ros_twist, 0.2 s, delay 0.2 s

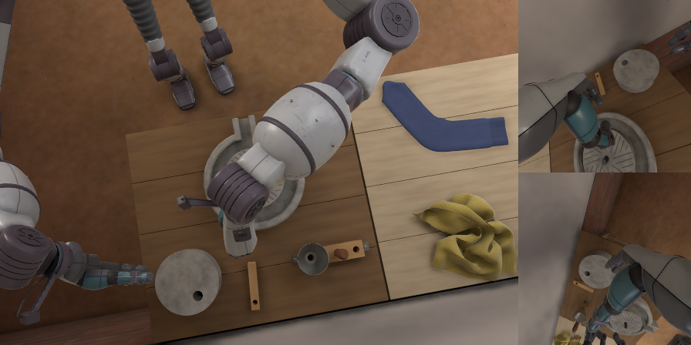R 777 -278 999, 45 82 -37, -6 -38 -92, 119, tips 21 -14 152, 30 130 154, 6 130 154. L 737 -57 943, -35 -1 -94, -93 14 34, 24, tips 24 -27 133, 25 -89 135, 9 -54 93. Camera 784 -5 1881, -13 5 -99, 38 93 0

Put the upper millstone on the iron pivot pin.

right_twist: {linear: {x: 0.000, y: 0.000, z: 0.000}, angular: {x: 0.00, y: 0.00, z: 0.00}}
right_gripper: {position: 0.119}
right_thumb: {thumb_x: 0.000, thumb_y: 0.000, thumb_z: 0.000}
right_index: {index_x: 0.000, index_y: 0.000, index_z: 0.000}
right_middle: {middle_x: 0.000, middle_y: 0.000, middle_z: 0.000}
left_twist: {linear: {x: 0.082, y: -0.055, z: 0.037}, angular: {x: -0.19, y: 0.41, z: 0.51}}
left_gripper: {position: 0.024}
left_thumb: {thumb_x: 0.000, thumb_y: 0.000, thumb_z: 0.000}
left_index: {index_x: 0.000, index_y: 0.000, index_z: 0.000}
left_middle: {middle_x: 0.000, middle_y: 0.000, middle_z: 0.000}
